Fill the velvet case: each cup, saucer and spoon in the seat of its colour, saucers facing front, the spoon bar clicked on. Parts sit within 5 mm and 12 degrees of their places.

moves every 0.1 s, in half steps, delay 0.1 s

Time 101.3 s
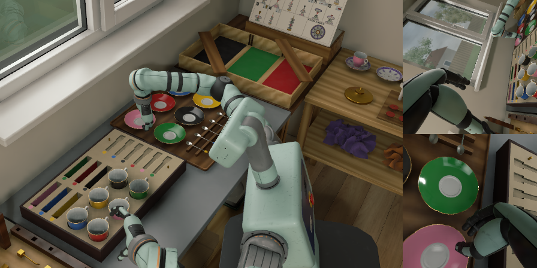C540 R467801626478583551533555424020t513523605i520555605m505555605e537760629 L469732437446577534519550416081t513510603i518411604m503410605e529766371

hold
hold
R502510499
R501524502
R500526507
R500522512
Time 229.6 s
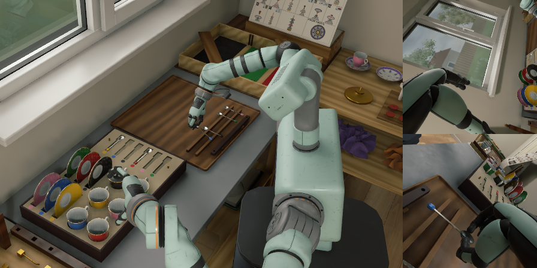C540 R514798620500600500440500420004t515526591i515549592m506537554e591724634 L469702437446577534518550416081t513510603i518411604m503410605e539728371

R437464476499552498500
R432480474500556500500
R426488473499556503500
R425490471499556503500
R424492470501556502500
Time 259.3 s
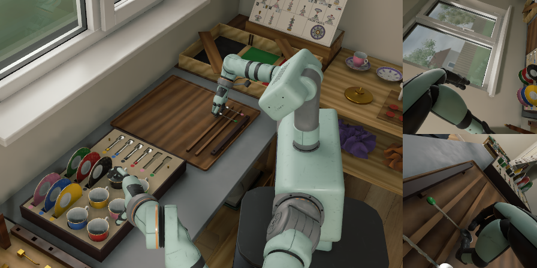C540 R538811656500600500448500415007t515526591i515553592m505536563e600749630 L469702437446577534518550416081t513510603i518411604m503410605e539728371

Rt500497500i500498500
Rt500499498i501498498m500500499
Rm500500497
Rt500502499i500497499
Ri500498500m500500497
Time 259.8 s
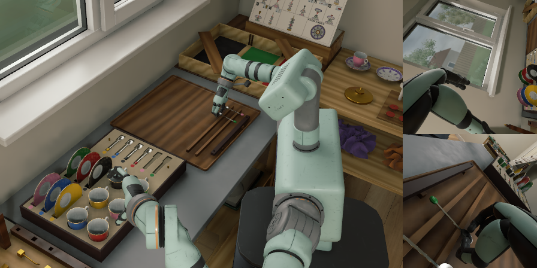C540 R538811656500600500448500415005t515525590i516550591m505537562e600749630 L469702437446577534518550416081t513510603i518411604m503410605e539728371

Rm500500498
Rm500500498
hold
hold
R501480497t500504498i500496498m500500499
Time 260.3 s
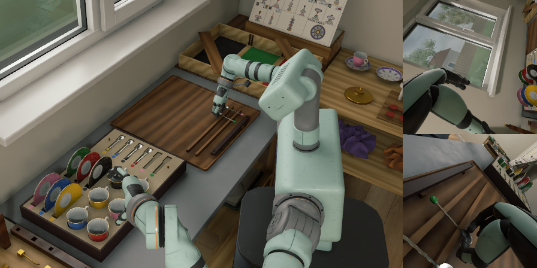C540 R538811656500600500448500415005t515526590i515549592m506537558e600749630 L469702437446577534518550416081t513510603i518411604m503410605e539728371

R500462496t500506497i501494497m500500498
R491448482m500500497
R479442463t500507498i501493497
R462450436m500500498
R448464414m500501498
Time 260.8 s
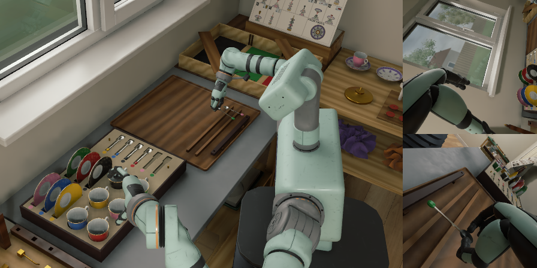C540 R534800650500600501448500415005t514526590i515549592m506537555e602743631 L469702437446577534518550416081t513510603i518411604m503410605e539728371

R442476404t501507497
R440482401e480490506
R441484402498504501500
R447484408498512501500
R455486424498528501500
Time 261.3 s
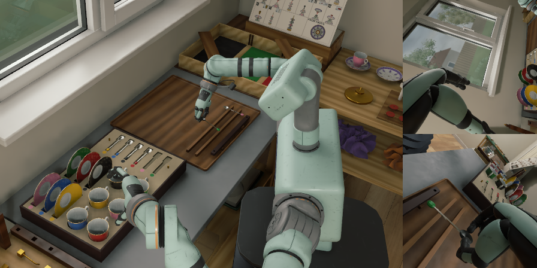C540 R519795624501600501446501416005t515526591i515549592m506538553e600739633 L469702437446577534518550416081t513510603i518411604m503410605e539728371

R463490438499544503500
R469492446499552503500
R471490450499556503500
R470490448499558503500
R470492448499556503500e470466505 Le498500501
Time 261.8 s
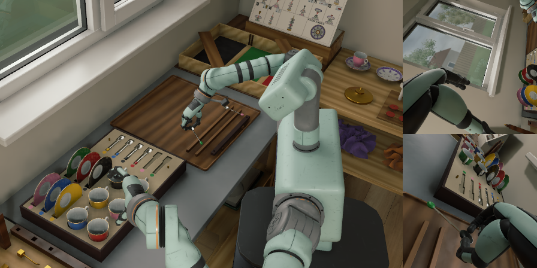C540 R509793608501600501415502447005t515526591i515548592m506538553e597732634 L469702437446577534518550416081t513510603i518411604m503410605e539728371

R470490448498556501500e468510501
R470490448498558501500
R470490448499558503500
R468490449500558504500
R468492449499558503500
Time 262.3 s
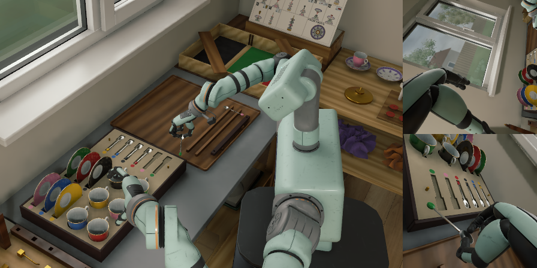C540 R501791593501600500400501499005t515526591i515548592m506538553e587736634 L469702437446577534518550416081t513510603i518411604m503410605e539728371

R470494448500556500500
R470502448501550502500
R472508452501542502500
R480516465500526500500
R490524480500512500500
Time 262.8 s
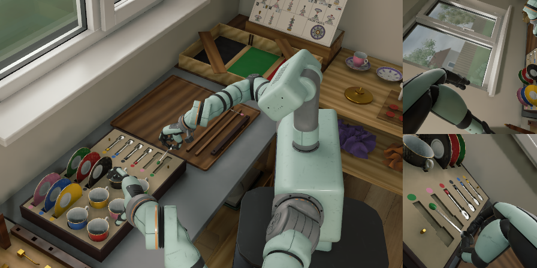C540 R492792580500600500410500543004t515526591i515548592m506538553e565755626 L469702437446577534518550416081t513510603i518411604m503410605e539728371

R497516492
hold
R503498501
hold
hold
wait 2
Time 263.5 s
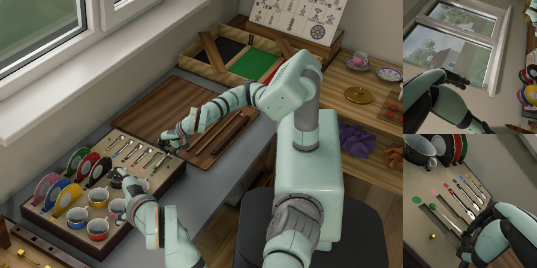C540 R491795578500600500411500546004t515526591i515548592m506538553e562759623 L469702437446577534518550416081t513510603i518411604m503410605e539728371

R504498502
hold
hold
hold
R500498500500496500500
R499500498500490500500
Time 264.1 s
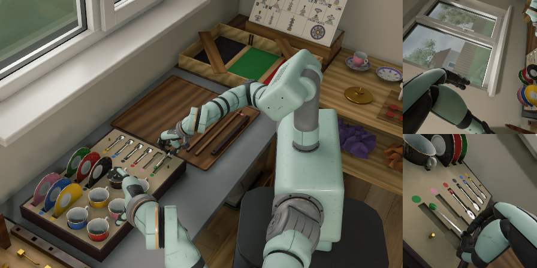C540 R491796578500600500411500546004t515526591i515548592m506538553e562759624 L469702437446577534518550416081t513510603i518411604m503410605e539728371

R501502497500488500500
R501502497501490502500
R499508498501494502500
R502514499
R503516501
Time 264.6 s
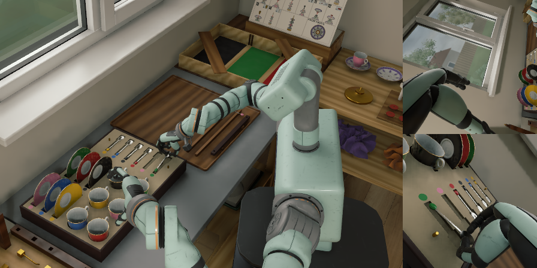C540 R490798578500600500408499538004t515526591i515548592m506538553e563759624 L469702437446577534518550416081t513510603i518411604m503410605e539728371

R500516500
R502516499
R503514501t500505497i501496498
R503508501t500502499i500499499
Rt500499500i500501500
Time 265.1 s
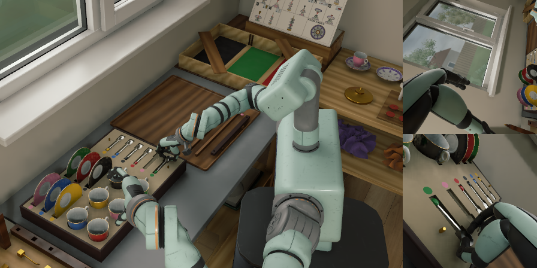C540 R491802578500600500408500538004t515526591i515548591m506538553e565762623 L469702437446577534518550416081t513510603i518411604m503410605e539728371

Ri500502500
Rt500497500i500502500
Rt500497500i500503500
Rt499493501i499509500m500499504
Rt499495500m500499506
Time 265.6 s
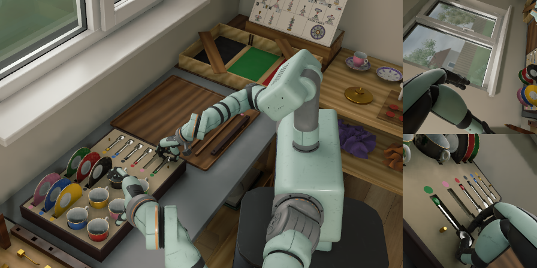C540 R491803578500600500408499538008t515523591i515551591m506538553e565762623 L469702437446577534518550416081t513510603i518411604m503410605e539728371

Rt499497499m500499506
Rm500500505
Rm500500504
hold
hold
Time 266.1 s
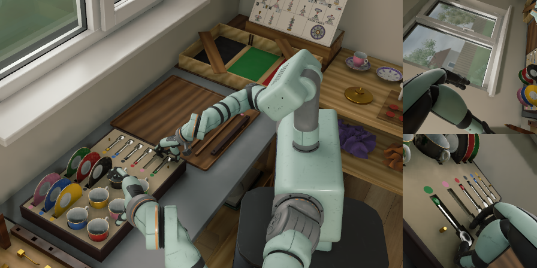C540 R491803578500600500408499538015t514520590i514558591m506536561e565762623 L469702437446577534518550416081t513510603i518411604m503410605e539728371

R503476501i500499500
R504452502500498500500t500503500i500497499m500500499
R508430509499494498500t500502500i500498500m499500500
R513418520499490498500t500501500i500499500
R527428542500482500500t500503499i500497499m500500499
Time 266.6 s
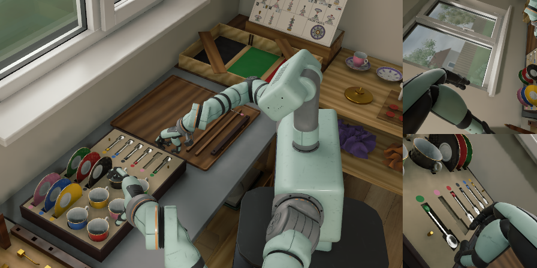C540 R491791579500600500406500535013t514521590i514556591m505536562e564757625 L469702437446577534518550416081t513510603i518411604m503410605e539728371

R542446563500474500500t500499500i500499500m500500501
R550470575500470500500t500502500i500497500m501500500e607414532
R552488579500466500500t500500501i500501501m500500501e608398517
R551498577499464498500e599408506
R546500573500466500500e588480494
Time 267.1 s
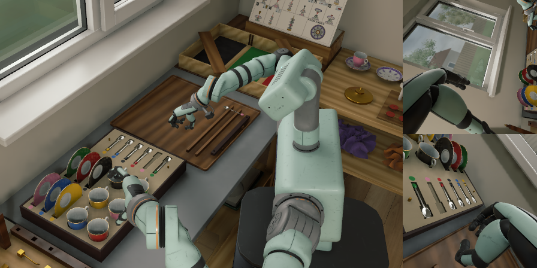C540 R503782597500600500400500509010t514523590i515555591m505536562e587732634 L469702437446577534518550416081t513510603i518411604m503410605e539728371

R548500576500468500500e585532489
R557502587500464500500e584546483
R563502597502458499500e574548479
R568502604502454499500e551546480
R570506605499454498500
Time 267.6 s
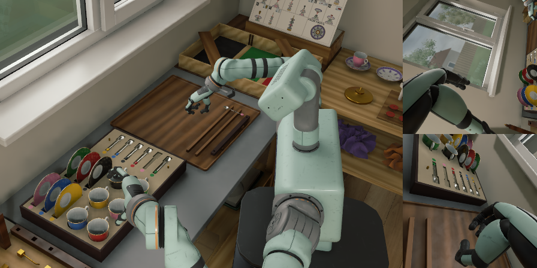C540 R517782621499600500404500473011t514523591i515556592m505536562e610736631 L469702437446577534518550416081t513510603i518411604m503410605e539728371

R570506605499454498500
R568504604501452497500
R567506602501452497500
R566506601501454497500
R563518593501456497500
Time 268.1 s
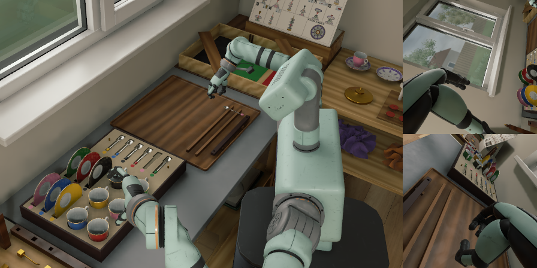C540 R535784651499600499425499434011t514523591i515556592m505536562e613742629 L469702437446577534518550416081t513510603i518411604m503410605e539728371

R557532583502462499500
R543552561503472498500
R530574540502480496500
R517574520502486496500
R506558506
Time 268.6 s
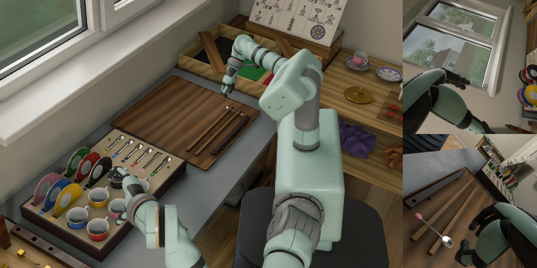C540 R546797669498600499445499416011t514523591i515556592m505536562e599745632 L469702437446577534518550416081t513510603i518411604m503410605e539728371

R503534498501496497500
R502512496
hold
hold
hold
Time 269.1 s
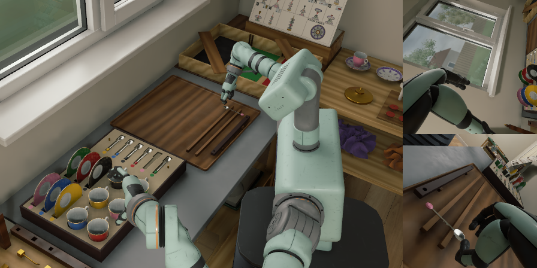C540 R546804669500600500448500415011t514523591i515556592m505536562e594750631 L469702437446577534518550416081t513510603i518411604m503410605e539728371

hold
hold
R502496496
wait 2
R501500497
R497512492
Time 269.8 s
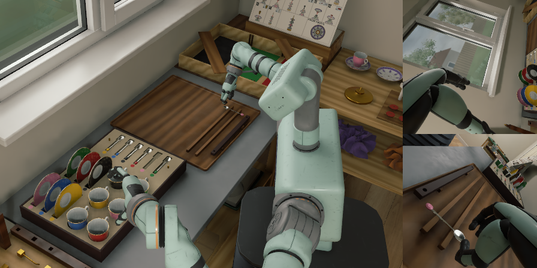C540 R546804669500600500448500415011t514523591i515556592m505536562e595750631 L469702437446577534518550416081t513510603i518411604m503410605e539728371

R494522487
R495526489500502500500
R498524494
R501512497
hold
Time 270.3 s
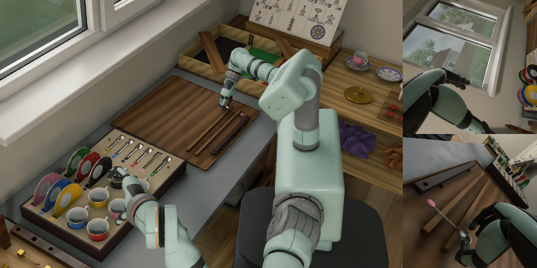C540 R545810667500600500447500415011t514523591i515556592m505536562e594753630 L469702437446577534518550416081t513510603i518411604m503410605e539728371

hold
Rt501503500i500497500
Rt500505500i500495500
hold
R500496500t500503500i500495500
Ri501495500
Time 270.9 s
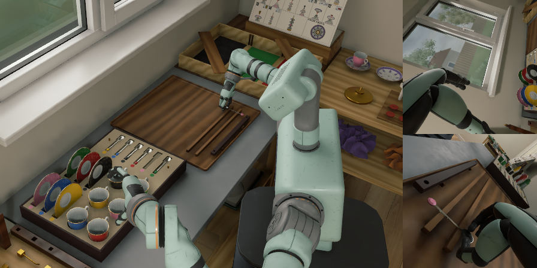C540 R545811667500600500447500415005t514527591i515552592m505536562e594754630 L469702437446577534518550416081t513510603i518411604m503410605e539728371

Rt501501500i501495500
Rt500499499i500498499m500500499
Rt500500498i500499498m500500498
Rm500500497
Rt500504499i500497499
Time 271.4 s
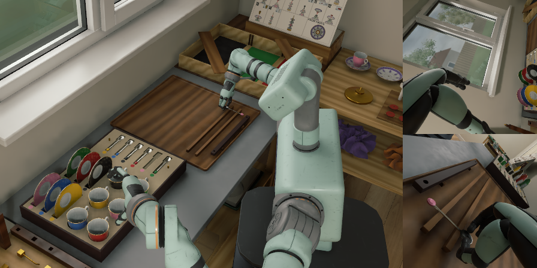C540 R545810667500600500447500415005t514525590i515549592m505536561e594754630 L469702437446577534518550416081t513510603i518411604m503410605e539728371

Rm500500498
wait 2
Rm500500498
hold
R502494499t501504498i501496498
R501482497t501507497i501493496m500501499
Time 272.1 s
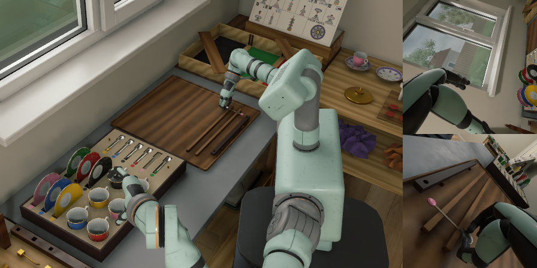C540 R545810667500600500447500415004t514526591i515550592m505536557e594754630 L469702437446577534518550416081t513510603i518411604m503410605e539728371

R500466496m500500498
R492450484500502500500m500500498
R479444466500508500500m500500498
R459452443500520500500m500500498
R442464423498532501500
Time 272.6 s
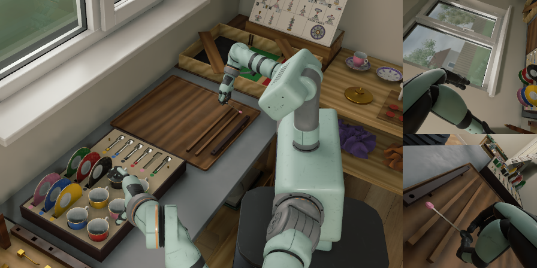C540 R542801664500600500445501417004t515526591i515549592m505537555e600749631 L469702437446577534518550416081t513510603i518411604m503410605e539728371

R435476411498544501500
R433484408499552503500m500501499
R431486406499556503500
R431484406499556503500
R430484407498554504500e494484506
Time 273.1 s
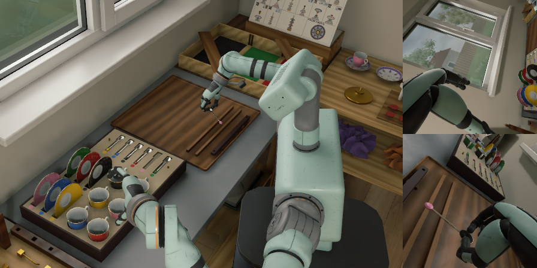C540 R525796640501600501415502447005t515526591i515549592m505537553e610747629 L469702437446577534518550416081t513510603i518411604m503410605e539728371

R429486405498556504500e472478513
R430486404499556503500e454476517
R430486404499554503500e430492516
R430488404499554503500e410516511
R430486407499556503500e391544500
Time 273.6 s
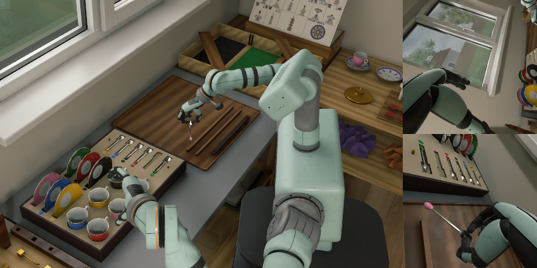C540 R506793614502600500400502496005t515526591i515549592m505538553e600742632 L469702437446577534518550416081t513510603i518411604m503410605e539728371

R429484410499554503500e377566485
R429486410500550504500e365572466
R438496416500536504500
R448504429501522502500
R468516454500512500500
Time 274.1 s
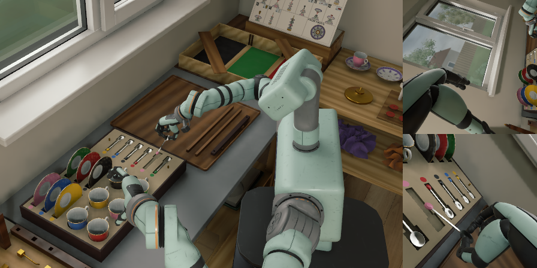C540 R487791590500600500409500541004t515526591i515549592m505538553e568757626 L469702437446577534518550415081t513510603i518411604m503410605e539728371

R486522478
R497516492
R502504499
hold
hold
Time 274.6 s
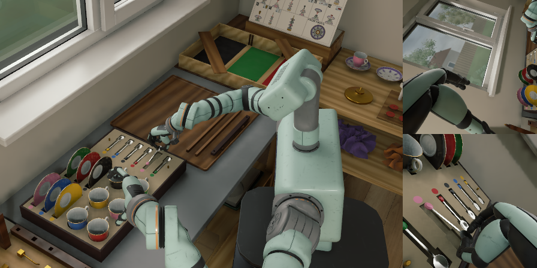C540 R483795583500600500411500546004t515526591i515549592m505538553e560763621 L469702437446577534518550416081t513510603i518411604m503410605e539728371

hold
hold
R502498503
hold
hold
R503496501
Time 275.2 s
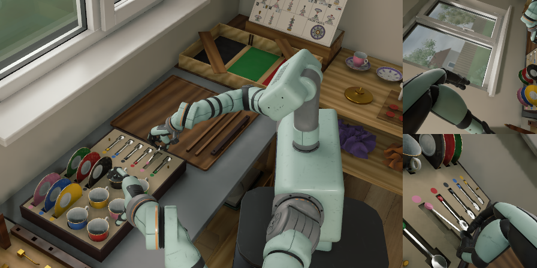C540 R483795583500600500411500546004t515526591i515549592m505538553e560763621 L469702437446577534518550416081t513510603i518411604m503410605e539728371

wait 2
R502504499501504502500
R501510497501508502500
R499514498500510500500
R499514498500508500500
R502514499
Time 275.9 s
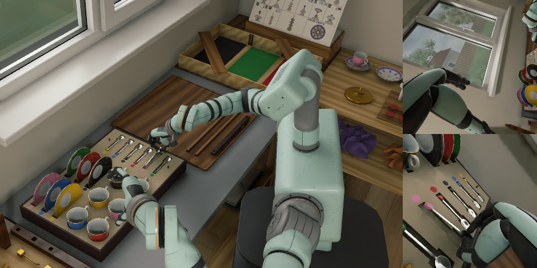C540 R482798583500600500413500550004t515526591i515549592m505538553e560765619 L469702437446577534518550416081t513510603i518411604m503410605e539728371

R503514501500502500500
R503514501
R502512499t500505497i501495498
R502506499t500502499i500498499
Rt500499500i500501500
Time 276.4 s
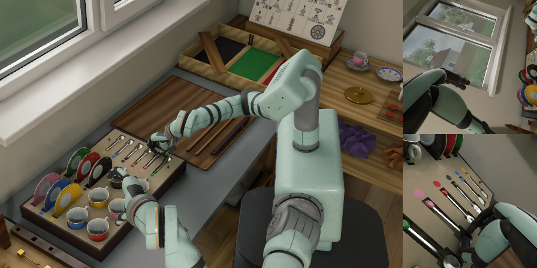C540 R482802583500600500415500552005t515526591i515549592m505538553e560767618 L469702437446577534518550416081t513510603i518411604m503410605e539728371

Rt500498500
Rt500498500i500502500
Rt500497500i500504500
Rt499493501i499509500m500499504
Rt499496500m500500505
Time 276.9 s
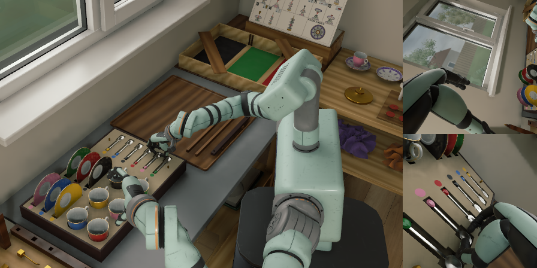C540 R482803583500600500415500552008t515524591i515551592m505538553e560767618 L469702437446577534518550416081t513510603i518411604m503410605e539728371

Rm500500505
Rt500500499m500500505
Rm500500504
Rm500499504
hold
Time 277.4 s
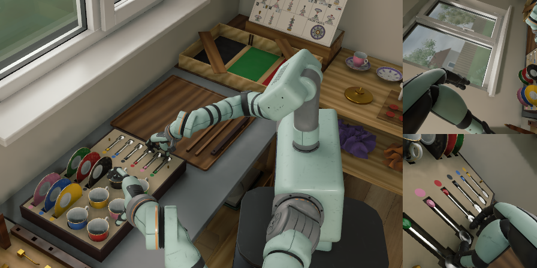C540 R482803583500600500415500552015t514520591i514559592m505537560e560767618 L469702437446577534518550416081t513510603i518411604m503410605e539728371

Rm500500501
hold
R501494502
R501478502
R503460501
R502454499
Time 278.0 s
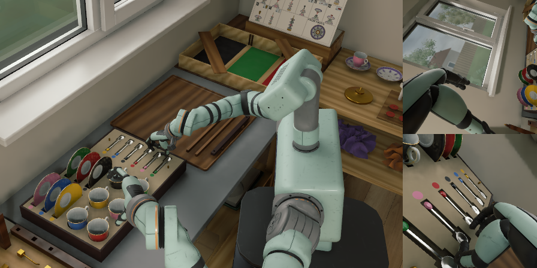C540 R482800583500600500415500552015t514520590i514559592m505537562e560766618 L469702437446577534518550416081t513510603i518411604m503410605e539728371

R502460499
R503474501
hold
R501496502
hold
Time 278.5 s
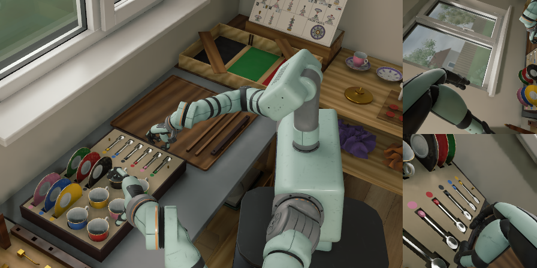C540 R482793583500600500415500552015t514520590i514559592m505537562e558763620 L469702437446577534518550416081t513510603i518411604m503410605e539728371

hold
Rt500498503i499503504m500500503
Rt500490511i500513512m499502518
Rt501478514i501524513m498519536
Rt501474510i502523508m498546538
Rt499480503i504517501m499546525
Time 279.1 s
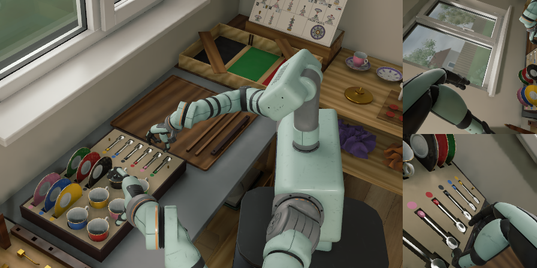C540 R482793583500600500415500552042t515506603i514578605m504544589e558763620 L469702437446577534518550416081t513510603i518411604m503410605e539728371

Rm500536508
Rt498495498m500517500
Rt499497499
hold
hold
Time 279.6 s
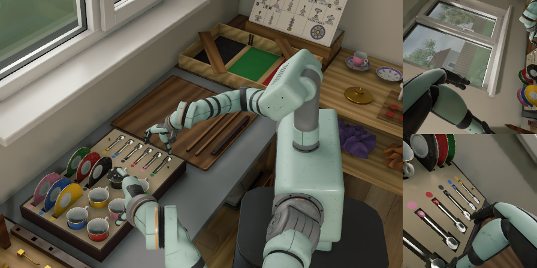C540 R482793583500600500415500552081t513489603i517588605m503589605e558763620 L469702437446577534518550416081t513510603i518411604m503410605e539728371

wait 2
R518498510500494500500t500509502i500496501m500496501
R537500522498488501500t500514502i500491501m500490501
R550502530498472501500t500516501i500488500m500488500
R554500532500456500500t500512500m500489500
R548500527500448500500t500510499m500489499
